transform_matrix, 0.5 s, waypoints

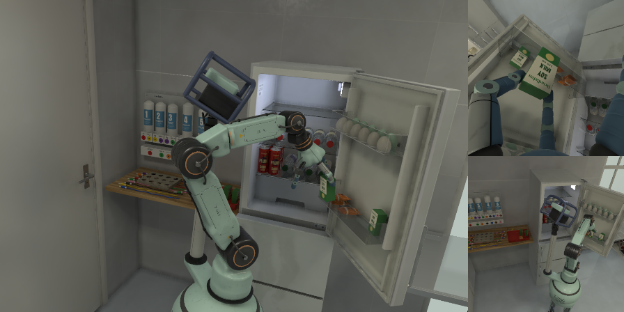R 300 -37 496, 59 -14 -79, 16 99 -5, 97, tips 0 -45 148, 97 56 127, -7 9 147. Base. Camera -516 -897 925, 44 84 -31, 89 -44 7
matrix: -0.790 0.164 0.591 0.300 0.098 0.985 -0.141 -0.037 -0.606 -0.054 -0.794 0.496; gripper: 0.097; thumb: 0.000 -0.045 0.148; index: 0.097 0.056 0.127; middle: -0.007 0.009 0.147
base: 0.000 0.000 0.000

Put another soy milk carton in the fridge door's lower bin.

matrix: -0.757 0.359 0.546 0.342 0.253 0.932 -0.261 -0.113 -0.602 -0.060 -0.796 0.495; gripper: 0.082; thumb: 0.000 -0.035 0.146; index: 0.098 0.056 0.126; middle: -0.003 -0.002 0.143
